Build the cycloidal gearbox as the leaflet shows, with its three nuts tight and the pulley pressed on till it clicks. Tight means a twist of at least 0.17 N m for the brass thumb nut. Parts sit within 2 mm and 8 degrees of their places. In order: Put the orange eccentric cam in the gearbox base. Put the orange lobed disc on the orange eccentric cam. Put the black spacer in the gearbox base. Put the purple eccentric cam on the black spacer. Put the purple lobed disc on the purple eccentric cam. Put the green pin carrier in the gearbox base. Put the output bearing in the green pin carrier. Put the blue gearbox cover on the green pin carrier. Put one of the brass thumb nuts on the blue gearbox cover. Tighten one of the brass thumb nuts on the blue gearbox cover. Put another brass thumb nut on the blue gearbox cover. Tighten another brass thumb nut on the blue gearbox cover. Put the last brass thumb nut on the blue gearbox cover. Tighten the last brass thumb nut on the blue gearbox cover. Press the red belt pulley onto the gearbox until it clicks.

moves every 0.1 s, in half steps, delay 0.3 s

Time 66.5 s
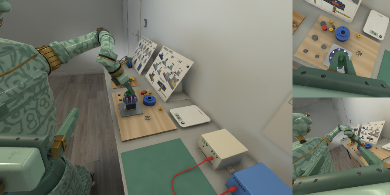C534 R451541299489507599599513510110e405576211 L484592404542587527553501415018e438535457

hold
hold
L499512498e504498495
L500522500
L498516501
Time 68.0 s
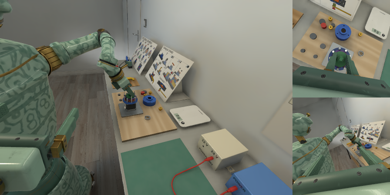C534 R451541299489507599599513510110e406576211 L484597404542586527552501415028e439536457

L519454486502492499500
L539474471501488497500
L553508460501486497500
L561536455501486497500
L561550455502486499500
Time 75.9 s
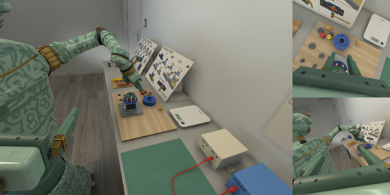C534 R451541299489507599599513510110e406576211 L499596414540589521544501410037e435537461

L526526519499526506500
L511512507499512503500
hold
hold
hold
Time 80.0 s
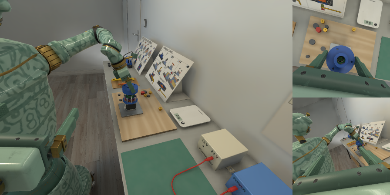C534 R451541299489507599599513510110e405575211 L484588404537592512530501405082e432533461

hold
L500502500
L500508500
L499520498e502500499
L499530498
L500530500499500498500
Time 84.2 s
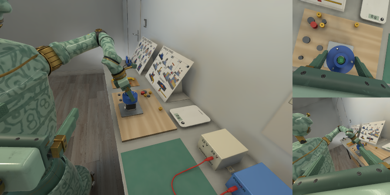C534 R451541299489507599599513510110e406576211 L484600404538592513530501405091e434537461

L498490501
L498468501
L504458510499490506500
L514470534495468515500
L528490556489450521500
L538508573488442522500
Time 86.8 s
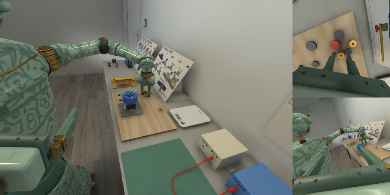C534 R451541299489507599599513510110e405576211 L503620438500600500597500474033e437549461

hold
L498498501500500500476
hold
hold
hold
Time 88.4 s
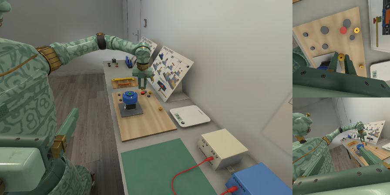C534 R451541299489507599599513510110e405576211 L496598425500600501599500484020e434541462

L466484446501488502500e510490489
L480510463498492501500
L491514482498496501500
hold
hold
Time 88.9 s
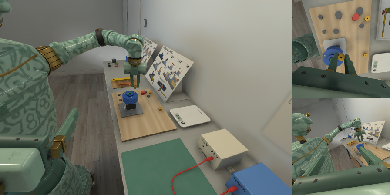C534 R451541299489507599599513510110e405576211 L488591410500600501600500495020e436537459

L498498501
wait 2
L500502500
L498506501
L498512501
L498516501
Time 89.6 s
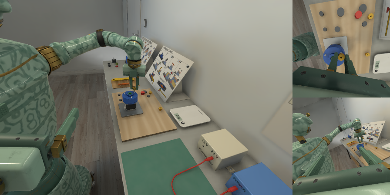C534 R451541299489507599599513510110e405576211 L488591409500600500600500496020e436537459

L500512500
hold
hold
hold
hold
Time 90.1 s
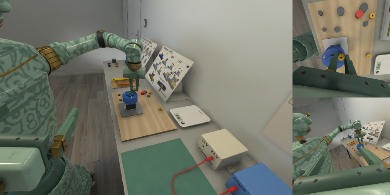C534 R451541299489507599599513510110e405576211 L488594409500600500600500496020e436538460

hold
L500500500500542500500
L500500500500586500500
L500500500500606500500
L500500500500606500500
L498500501500606500500
L498500501500606500500e497486499
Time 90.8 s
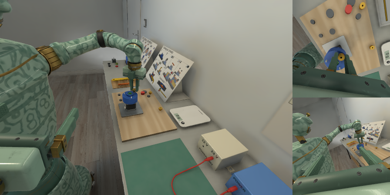C534 R451541299489507599599513510110e405576211 L488594409499600501585501448020e436537459

L498500501500606500500
L498500501500606500500
L498500501500606500500
L498500501500606500500
L498500501500606500500
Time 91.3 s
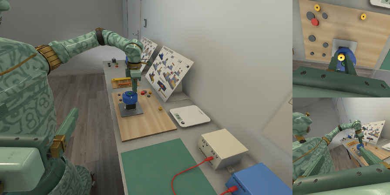C534 R451541299489507599599513510110e405575211 L488594409500600500504500400020e436535459

L498500501500606500500
L498500501500606500500e496486498
L498500501500606500500
L498500501500606500500
L498500501500606500500
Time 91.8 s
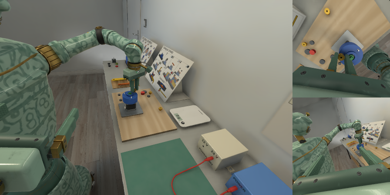C534 R451541299489507599599512510110e405576211 L488594409500600500419500441020e436532458

L499500503500606500500
L499500503502606499500
L499500503502606499500
L499500503500606500500
L499500503500606500500e500488496
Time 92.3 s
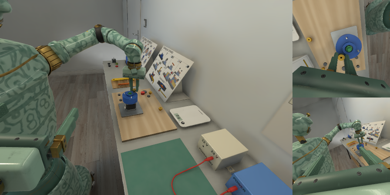C534 R451541299489507599599512510110e406576211 L488594409500600500406500535020e435531458

L501500502502606499500
L501500502502606499500
L500500500500598500500
L500500500500564500500
hold
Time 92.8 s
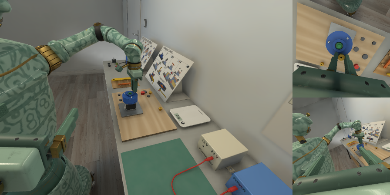C534 R451541299489507599599512510110e405576211 L488595409500600500477500597020e435529458

hold
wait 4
L500500500500500500510
L500500500500500500505
hold
hold
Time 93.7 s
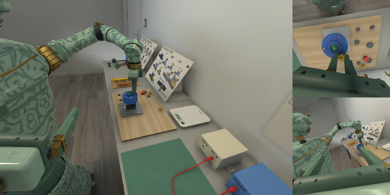C534 R451541299489507599599513510110e405576211 L488595409500600500505500600020e435528457

L498498501500486500500
L498498501500446500500
L500500500500408500500
L500500500500392500500
L498500501500388500500e502502499
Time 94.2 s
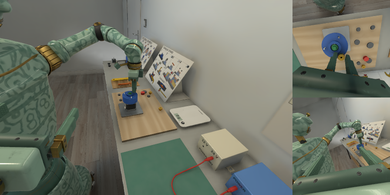C534 R451541299489507599599513510110e405576211 L488595409500600500496500600025e435529457

L498498501500388500500
L499498498500390500500
L500498500500388500500
L500500500500388500500
L498500501500388500500
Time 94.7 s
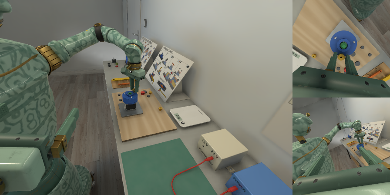C534 R451541299489507599599513510110e405576211 L488595409500600500414499551025e436530458

L498498501500390500500
L498498501502388499500e499506503
L498500501502388499500
L499500498499390498500
L500500500499390498500e500502500
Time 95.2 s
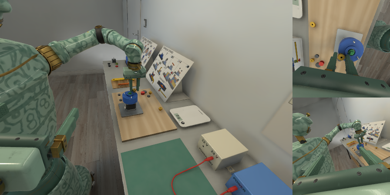C534 R451541299489507599599513510110e405576211 L488595409499600500412500452025e436533459

L500498500500388500500
L499498498500390500500
L497500499500390500500
L498500501500390500500
L500498500500390500500
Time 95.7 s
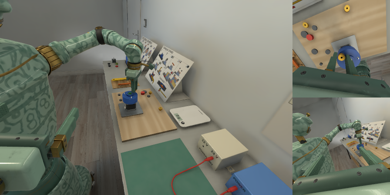C534 R451541299489507599599512510110e405576211 L488595409500600500496500400025e436534459

L498498501500388500500
L498500501500388500500
L498500501500388500500e499508503
L500498500500388500500
L500498500500390500500
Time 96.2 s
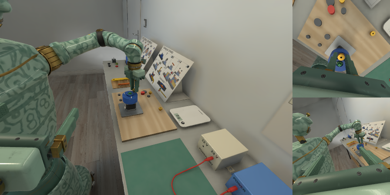C534 R451541299489507599599513510110e405576211 L488595409500600501584500445025e436538460

L500500500500390500500
L500500500500390500500e499508503
L497500499500388500500
L497498499500402500500
L498498501500444500500
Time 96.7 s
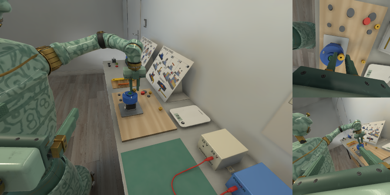C534 R451541299489507599599513510110e405576211 L488595409500600501590500544025e437540460

L500498500
hold
hold
L498500501500500500484
hold
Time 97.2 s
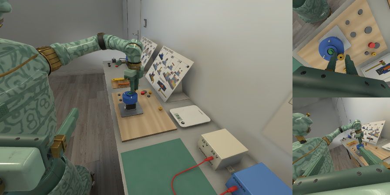C534 R451541299489507599599513510110e406576211 L488594409500600501553500585025e437541460

hold
hold
L500500500499514498500
L500500500499554498500
L500500500500592500500
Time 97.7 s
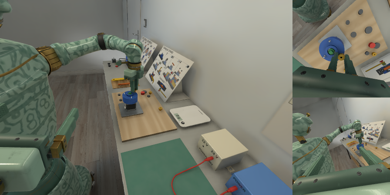C534 R451541299489507599599513510110e405576211 L488595409500600501553500585020e437542460

L500500500500608500500e499486498
L500500500500610500500
L498500501502610499500
L498500501502610499500
L498500501500612500500
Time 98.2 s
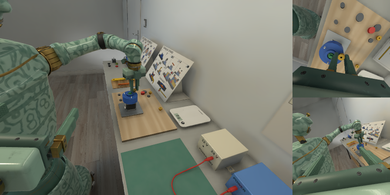C534 R451541299489507599599513510110e406576211 L488595409500600500595500533020e436539460

L500500500500612500500e499486498
L500500500502610499500
L500500500502610499500
L498500501500610500500
L498500501500612500500
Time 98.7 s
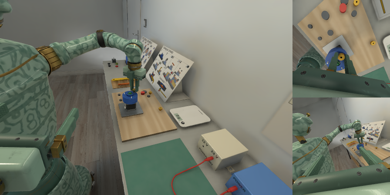C534 R451541299489507599599512510110e406576211 L488595409500600500577500436020e436536459

L498500501500612500500
L498500501500612500500e498486497
L498500501500610500500
L498500501500610500500
L500500500500610500500
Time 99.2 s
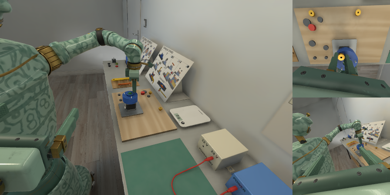C534 R451541299489507599599513510110e405576211 L488595409500600500485500401020e436534459

L498500501500610500500
L498500501500612500500
L498500501500612500500
L498500501502610499500e500488496
L498500501502612499500
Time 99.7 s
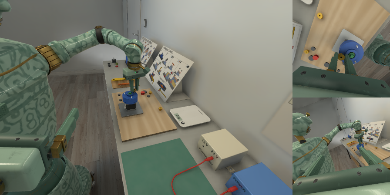C534 R451541299489507599599513510110e405575211 L488595409500600500408500461020e436532459

L498498501500610500500
L498498501500610500500
L498498501500612500500
L500498500500610500500
L500498500500610500500e500488496
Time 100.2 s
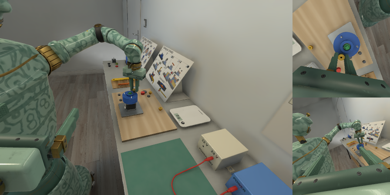C534 R451541299489507599599513510110e406576211 L488595409500600500419500559020e435530458

L500498500500596500500
L498498501500558500500
hold
hold
hold
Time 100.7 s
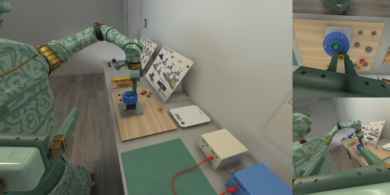C534 R451541299489507599599513510110e405576211 L488595409500600500500500600020e435528457

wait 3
L500498500502500499510
L500498500502500499505
L497500499500498500500
L497500499500468500500
L498500501500424500500
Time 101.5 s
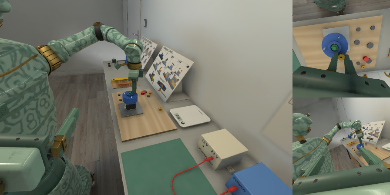C534 R451541299489507599599513510110e405576211 L488595409500600500503500600030e435528457

L500498500500396500500
L500498500500390500500
L498500501500388500500e502502499
L500500500499390498500
L500498500499390498500
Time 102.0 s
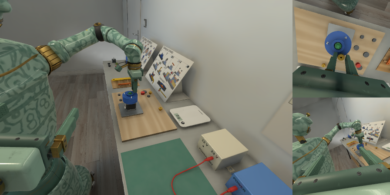C534 R451541299489507599599513510110e405576211 L488594409500600501448499586025e436530458

L498498501500388500500
L498498501500388500500
L499500498500388500500
L500500500499390498500
L498500501499390498500e498506504
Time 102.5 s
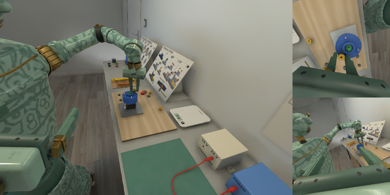C534 R451541299489507599599513510110e406576211 L488595409500600501400500500025e436531458

L498498501500390500500
L499498498500390500500
L499498498500388500500
L498500501500388500500
L498500501500388500500e499506503
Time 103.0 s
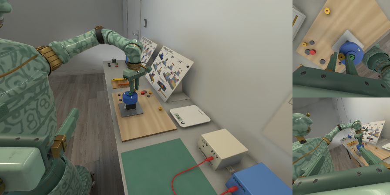C534 R451541299489507599599513510110e406576211 L488594409500600500448500415025e436534459

L500500500500390500500
L500498500500390500500
L498500501500388500500
L498500501500390500500
L500498500500390500500e499504503
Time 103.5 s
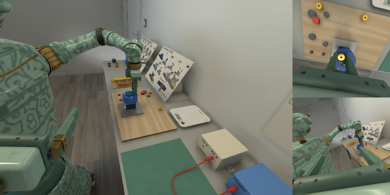C534 R451541299489507599599512510110e405576211 L488595409500600500547500412025e436536459

L500498500500390500500
L499498498500390500500
L497500499500390500500
L498500501500390500500
L500500500500388500500
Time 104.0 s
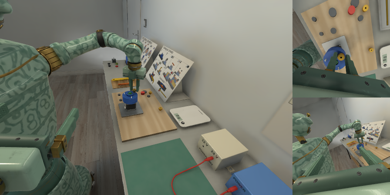C534 R451541299489507599599513510110e406576211 L488595409500600500600500494025e436539460

L500498500500390500500e502504499
L498498501500422500500
L497500499500466500500
hold
L500498500
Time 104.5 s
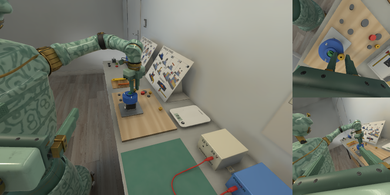C534 R451541299489507599599512510110e405576211 L488594409500600501559500581025e437541460

L500498500499502498484
hold
L498498501500502500500
L498498501500532500500
L498498501500576500500
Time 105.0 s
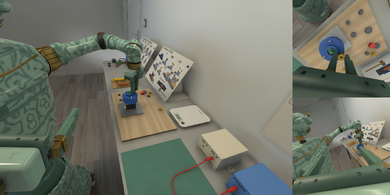C534 R451541299489507599599513510110e405576211 L488595409500600500553500585021e437541460

L500498500500604500500
L500498500500610500500
L498498501500610500500
L498498501502610499500
L498498501502610499500e499484498
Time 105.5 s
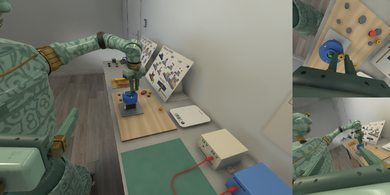C534 R451541299489507599599513510110e405576211 L488595409500600500591500542020e436540460

L500498500500612500500
L500498500500612500500
L498498501502610499500
L498498501502612499500
L498498501500612500500
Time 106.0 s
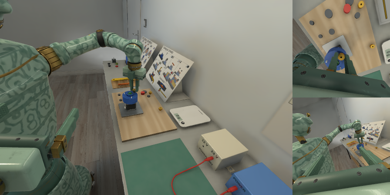C534 R451541299489507599599513510110e406576211 L488595409499600500583500445020e436537459

L500498500500612500500e498486497
L500498500500610500500
L500498500500612500500
L500498500500610500500
L500498500500610500500
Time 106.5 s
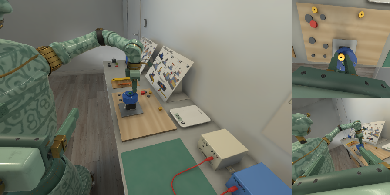C534 R451541299489507599599512510110e406576211 L488595409500600500495500400020e436534459

L498498501500612500500
L500498500500612500500e496484498
L500498500500612500500
L500498500500610500500
L500498500500612500500
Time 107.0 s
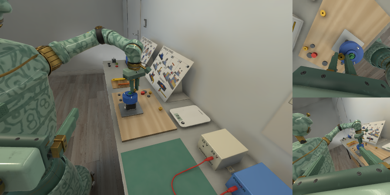C534 R451541299489507599599513510110e406576211 L488595409500600500412500453020e436532458

L500498500500612500500
L500498500500612500500
L500498500500612500500
L499498498500612500500
L499498498500610500500e500488496
